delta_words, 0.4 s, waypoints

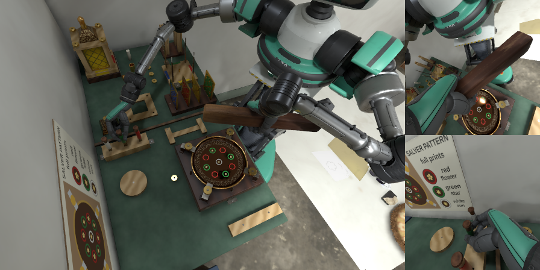R -252 708 384, 27 66 -70, -94 2 -34, 0, tips 21 39 124, 22 59 123, 3 35 107, -10 38 59, -21 38 55. L 212 518 317, -2 96 -29, -15 -29 -94, 0, tips 16 -53 119, 21 -61 124, 4 -55 123, -12 -55 120, -28 -66 109. Base. Camera 805, 7 86 50, 100 -8 0

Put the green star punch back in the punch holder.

R right 1 down 6 away 1 tipaway 0t494518492i499486494m501505505r500500500l500500501 L up 1 away 1 tipaway 0t502485492i499514495m500500500r500500500l501502500 B500500500
